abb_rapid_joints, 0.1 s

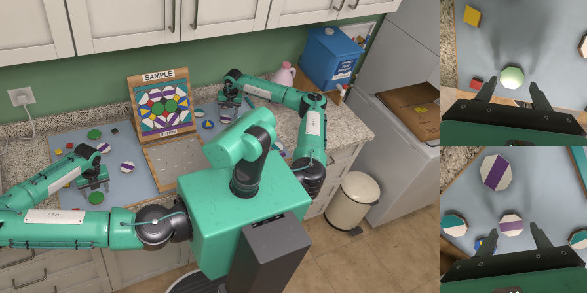R joints 86 41 -93 77 -92 83 -117, 696 -297 56, 0 0 -100, -45 -89 0, 68. L joints 108 73 -122 125 86 -75 53, 446 366 55, 0 0 -100, 5 -100 0, 68. Torso joints 652. Base. Camera -412 373 1207, 59 -35 -73, -41 -91 11
T_ROB_R: MoveAbsJ [86.0,41.1,-93.4,77.2,-91.9,83.5,-117.0], vmax, fine, tool0;
T_ROB_R: g_MoveTo 67.9;
T_ROB_L: MoveAbsJ [107.7,73.4,-121.6,124.5,85.7,-74.8,52.9], vmax, fine, tool0;
T_ROB_L: g_MoveTo 68.3;
Set_torso [651.8];
Set_base [0.0,0.0,0.0];

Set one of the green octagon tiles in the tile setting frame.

T_ROB_R: MoveAbsJ [86.0,41.1,-93.4,77.3,-91.9,83.5,-116.9], vmax, fine, tool0;
T_ROB_L: MoveAbsJ [107.7,73.5,-121.6,124.4,85.7,-74.8,52.7], vmax, fine, tool0;
